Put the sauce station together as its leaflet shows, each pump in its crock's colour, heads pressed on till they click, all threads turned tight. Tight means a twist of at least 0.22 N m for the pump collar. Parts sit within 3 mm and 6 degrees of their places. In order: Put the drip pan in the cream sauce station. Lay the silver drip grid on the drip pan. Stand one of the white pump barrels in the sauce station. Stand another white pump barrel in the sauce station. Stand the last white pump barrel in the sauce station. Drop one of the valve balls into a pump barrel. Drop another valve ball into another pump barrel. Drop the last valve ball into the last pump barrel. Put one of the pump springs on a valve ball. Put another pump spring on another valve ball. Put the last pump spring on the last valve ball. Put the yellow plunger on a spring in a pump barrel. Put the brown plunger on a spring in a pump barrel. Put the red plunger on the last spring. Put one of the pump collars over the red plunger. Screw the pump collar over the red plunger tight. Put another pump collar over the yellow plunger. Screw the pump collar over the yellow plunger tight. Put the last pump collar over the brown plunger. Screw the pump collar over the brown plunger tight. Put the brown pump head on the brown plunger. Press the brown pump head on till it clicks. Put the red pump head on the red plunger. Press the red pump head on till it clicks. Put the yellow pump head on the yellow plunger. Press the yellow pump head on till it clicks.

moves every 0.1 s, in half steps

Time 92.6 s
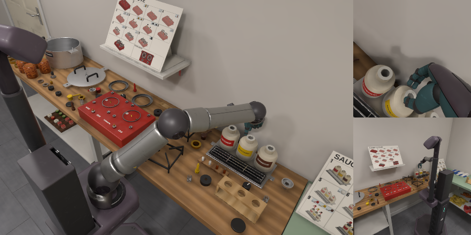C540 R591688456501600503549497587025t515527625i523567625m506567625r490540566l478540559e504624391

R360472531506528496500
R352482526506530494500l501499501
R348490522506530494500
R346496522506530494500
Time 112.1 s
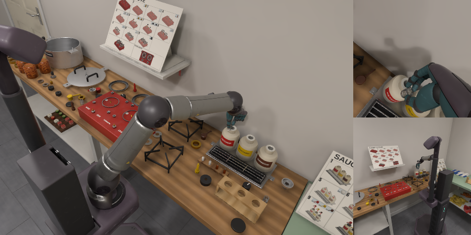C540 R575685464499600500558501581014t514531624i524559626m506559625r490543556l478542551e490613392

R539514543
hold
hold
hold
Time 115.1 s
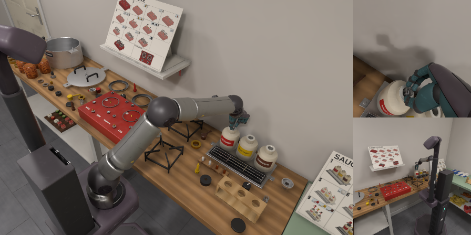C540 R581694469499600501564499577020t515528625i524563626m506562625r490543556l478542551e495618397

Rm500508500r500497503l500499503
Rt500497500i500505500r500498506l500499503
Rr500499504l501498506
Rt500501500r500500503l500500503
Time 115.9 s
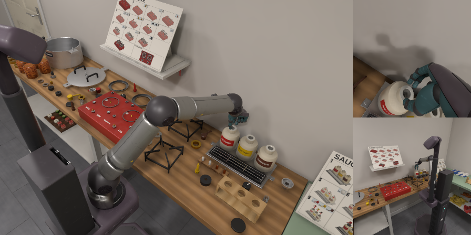C540 R580692469499600502564499577032t515523624i523570626m506570625r490540564l478540558e494617397

R410460526500498500500r500500502l501500501
R379466536r500500502
R359474539500496500500
R353480540
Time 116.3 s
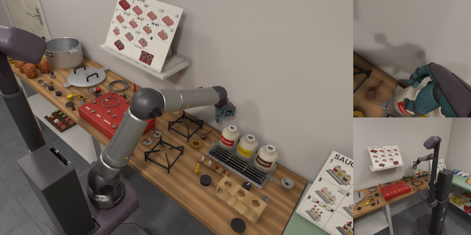C540 R561687475500600502563499578032t515523624i523570626m506570625r490540566l479540559e483610397

R349486538500496500500
R349488538500496500500
R349490538500496500500
R349492538
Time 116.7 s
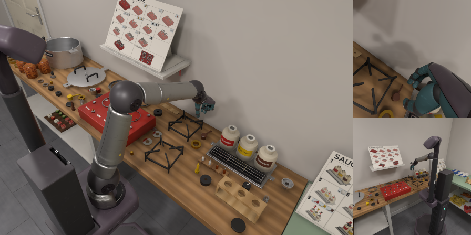C540 R537685481500600502562499579032t515523624i523570626m506570625r490540566l479540559e468604396

R349494538500496500500
R349496538
R349496538500496500500
R349498536
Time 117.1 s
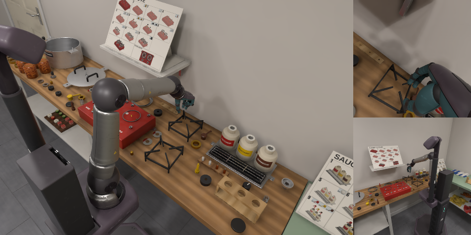C540 R514684488500600501560499580032t515523624i523570626m506570625r490540566l479540559e456601394

R349500536500496502500
R349502536
R349502538500496502500
R349502538
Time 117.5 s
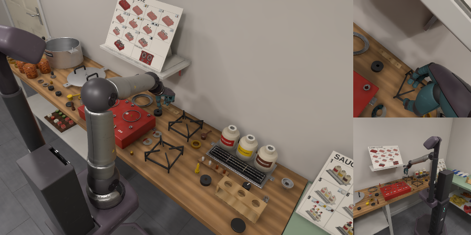C540 R490685494500600501559499581032t515523624i523570626m506570625r490540566l479540559e450600392

R351504538500496500500
R351504540
R351504540500496500500
R351506542
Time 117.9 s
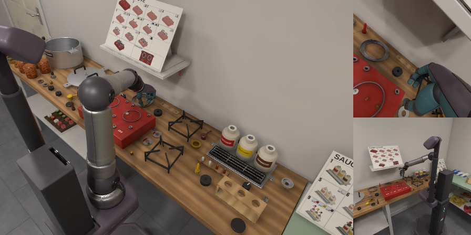C540 R466686500500600501557499582032t515523624i523570626m506570625r490540566l479540559e447600393

R351508542
R351510542500498500500
R353510544500496500500e498512564
R353512544
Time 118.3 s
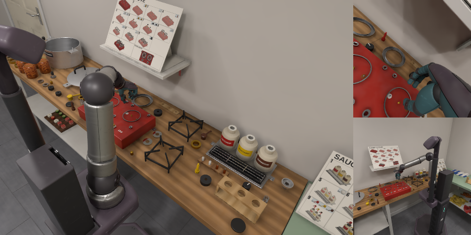C540 R443687507500600501556499583032t515523624i523570626m506570625r490540566l479540559e447601401

R355512547500496500500
R355514549
R354516551500496500500
R356520551
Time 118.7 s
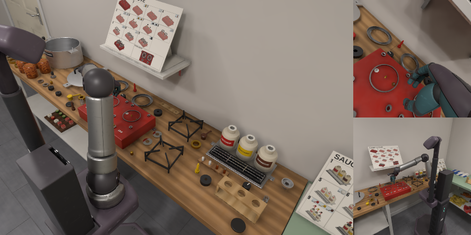C540 R420690515500600500555500584032t515523624i523570626m506570625r490540566l479540559e444605414

R356522553
R358526555502496500500
R360528559
R364532563500496500500
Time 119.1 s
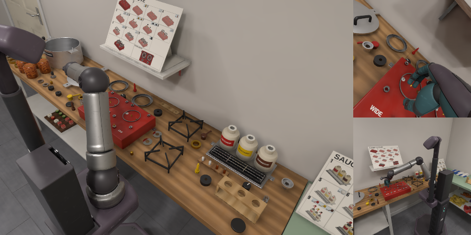C540 R398694525500600500553499585032t515523624i523570626m506570625r490540566l479540559e435612428

R367538565500496502500
R373546570
R379554572e416608585
R393566577502496500500e417620581
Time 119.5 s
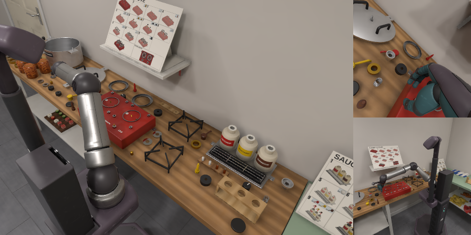C540 R380700534500600500552500585032t515523624i523570626m506570625r490540566l479540559e422626442

R409576576e421630573
R438580562
R465574546502498500500
R484550525
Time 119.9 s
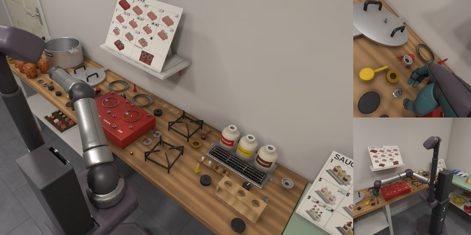C540 R367712545500600500551500586032t515523624i523570626m506570625r490540566l479540559e412644452

hold
R500508502
R500500498
hold
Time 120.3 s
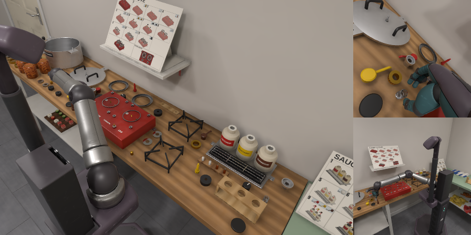C540 R367716547500600500550500586032t515523624i523570626m506570625r490540566l479540559e410647453

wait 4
R502496496
hold
hold
R500498496
hold
R500498496
hold
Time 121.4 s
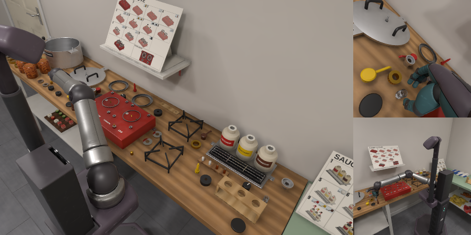C540 R367716547500600500550500586032t515523624i523570626m506570625r490540566l479540559e411647453

R500502498
R498512498
R496522498
R496530498
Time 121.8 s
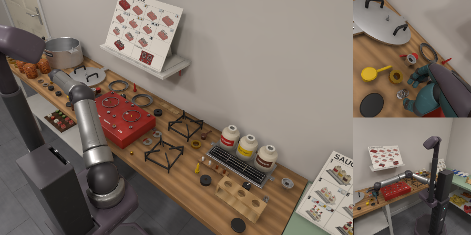C540 R367717547500600500550500586032t515523624i523570626m506570625r490540566l479540559e410647453

R496530498
R498524498
R498516498t500505500i500495500m500495500
R500506496500498500500
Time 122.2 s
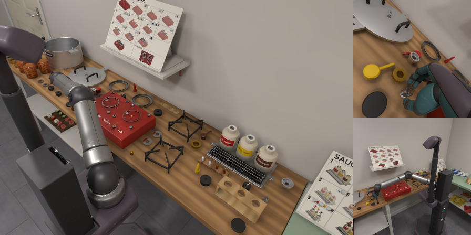C540 R366722547500600500550500586031t515524624i523570626m506569625r490540566l479540559e409649454

R500502496i500494500m500495500
Rt500504500i500494500m500495500
Rt500504500i500494500m500495500
Rt500504500i500494500m500495500
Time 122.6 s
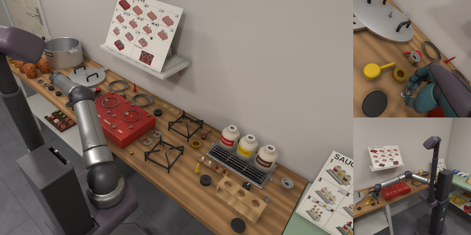C540 R366722547500600500550500587017t515530624i524562626m506562625r490540566l479540559e410649454

Rt500504500i500494500m500495500
Rt500501500i500498500m500499500
Rt501506499i500497499m500499499
Rt501511497i499496498m500497498r500500497l500500498
Rt501513496i499494497m500495497
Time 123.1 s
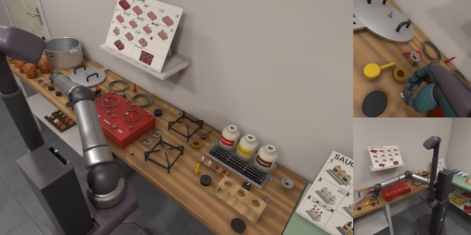C540 R366722547500600500550500587015t515530625i524560626m506560625r490540565l479540559e410649454

R500482496500502500500r500500497l501500497
R499454490500504500500t501512497i499492498m500494498r500500497
R500420476500506500500r500500497l501501498
R503392454500510500500l500500498
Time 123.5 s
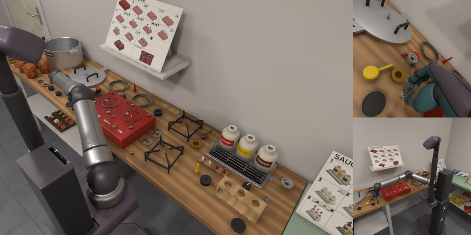C540 R366717546500600500551500586014t515531624i524559626m506560625r490540562l479540556e410647453

R515380431500512500500r500500497l500500498
R528378412500514500500
R548386403500516500500r500501497l500500498e552392435
R567396398500516500500
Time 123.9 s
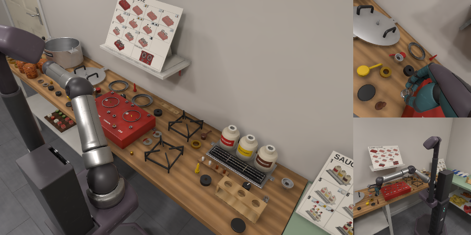C540 R369699534500600500557500582014t515531625i525559626m506560625r490540559l479540554e414631444

R585408399500516500500
R599418402498516500500t502513496r499501499l500501498
R608428405498516500500
R618436410498516500500
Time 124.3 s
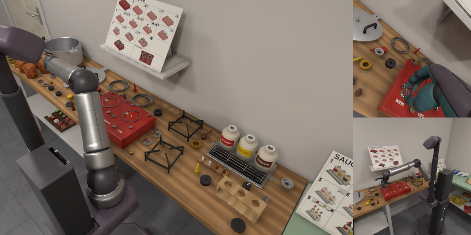C540 R381687521500600501563500578014t515531625i525559626m506560625r490541557l478540552e426615431

R626444416498516500500r500501499l500501499
R631450420498516500500
R635454427498516500500
R639458429500516498500
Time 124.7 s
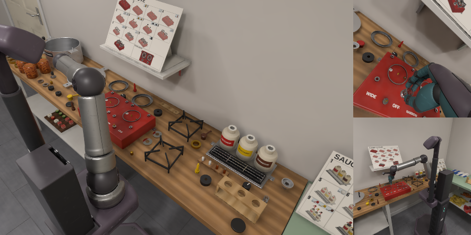C540 R403677507499600500570500571014t515531624i525559626m506560625r490542556l478542551e436605414

R643462433500516498500
R645468435500516498500
R646472439498514500500
R648474444498514500500
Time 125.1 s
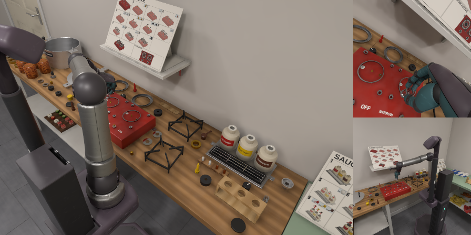C540 R426672497500600500576500565014t515531624i525559626m506560625r490542556l478542551e442600398

R650476446500516500500
R650478448500516500500
R650480450500516500500
R652482450500516500500
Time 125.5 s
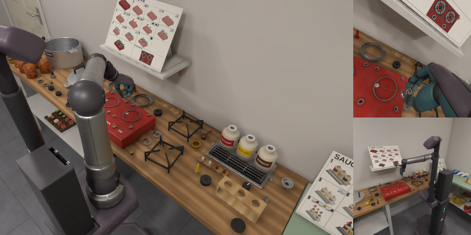C540 R446669491500600500580500560014t515531624i525559626m506560625r490542556l478542551e443599385

R653486452500516498500
R653488454500516498500
R653490456500516498500
R655490456500516500500
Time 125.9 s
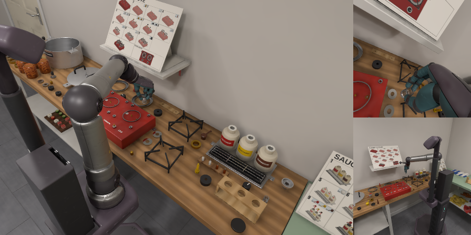C540 R470667484500600500585500553014t515531624i525559626m506560625r490542556l478542551e442599379

R655492458500514500500
R655494458500514500500
R655496460500514498500
R655498460500516498500
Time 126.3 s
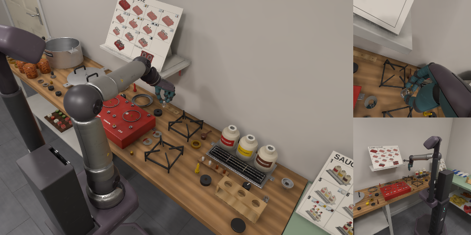C540 R498665477499600500589501545014t515531624i525559626m506560625r490542556l478542551e442599381

R655500460500516498500
R657502460500516500500
R657504462502516500500
R657506462500516500500i498492497r500501500
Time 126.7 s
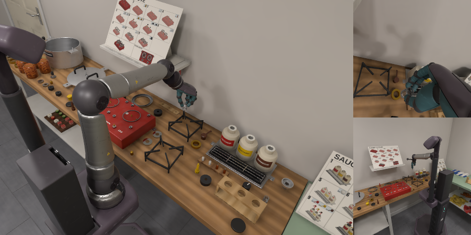C540 R522666472499600499593501537014t515531624i525559626m506560625r490542556l478542551e446599388

R655508462500516498500
R655512462500516498500
R655514462502516498500
R653516462502516498500
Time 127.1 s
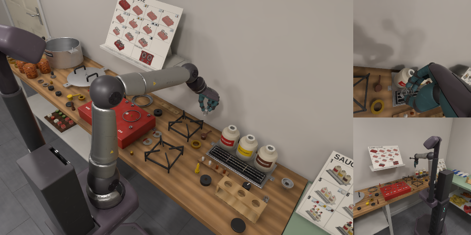C540 R547668467499600500596501529014t515531624i524559626m506560625r490543556l478542551e455601398

R653520460500516498500
R651522460500514498500
R651528460500514498500
R649534458500516498500
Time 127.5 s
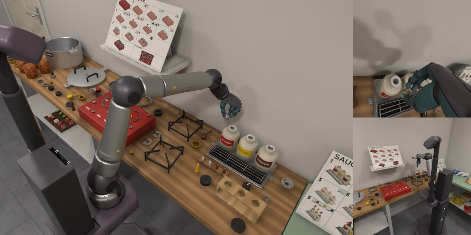C540 R568670462500600500598501522014t515531624i524559626m506560625r490543556l478542551e469607407

R645544457500516498500
R637556459500516500500
R617566464500514500500
R584570471502512500500
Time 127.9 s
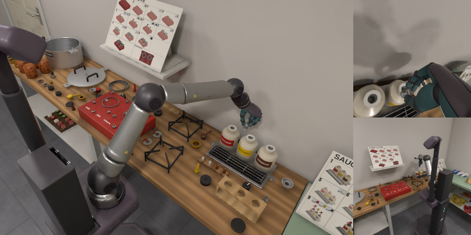C540 R593679455499600499599501512014t515531624i524559626m506560625r490543556l478542551e486617412

R551558481502508498500
R523536489
hold
hold
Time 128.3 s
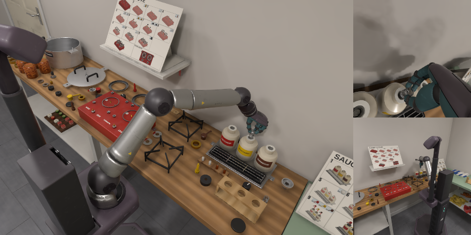C540 R600687453500600500600500509014t515531624i524559626m506560625r490543556l478542551e491621414

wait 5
R498500500
hold
hold
R496500500
